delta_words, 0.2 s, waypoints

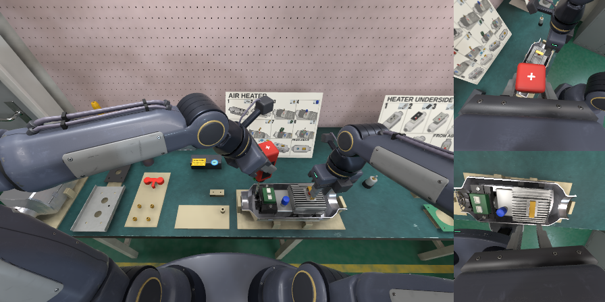R 279 486 261, 0 100 0, 99 0 16, 30. L 94 348 271, 60 76 24, 37 0 -93, 42. Base. Head 0 49. Camera 678, 0 75 66, 100 0 0

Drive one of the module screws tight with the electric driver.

R right 0 L up 1 tipaway 0 close 10 B487459501 E500500
